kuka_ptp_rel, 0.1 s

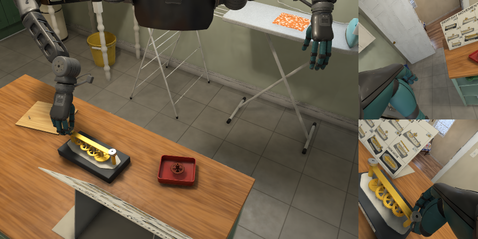R joints 99 76 -124 118 -140 49 -106, 503 -357 104, 0 0 -100, 99 -15 0, 21, tips 15 28 124, 24 65 125, 6 64 125, -10 40 66. L joints 55 121 -44 127 103 -55 16, 381 467 377, 0 0 -100, -100 0 0, 96, tips 15 12 123, 21 -106 124, 4 -106 125, -13 -107 122. Torso joints 495. Base. Camera 1291 44 906, -73 0 -68, -3 100 3

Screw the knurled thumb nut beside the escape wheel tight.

R: PTP_REL {A1 -1.56, A2 -3.25, A3 1.76, A4 -0.35, A5 0.73, A6 8.56, A7 10.83}
R: GRIP(4.1)
R: SET_thumb({thumb_x 1.0, thumb_y 6.2, thumb_z -1.9})
R: SET_index({index_x -0.9, index_y -3.6, index_z -1.0})
R: SET_middle({middle_x 0.0, middle_y -4.2, middle_z -1.6})
R: SET_ring({ring_x 0.0, ring_y -0.4, ring_z -2.5})
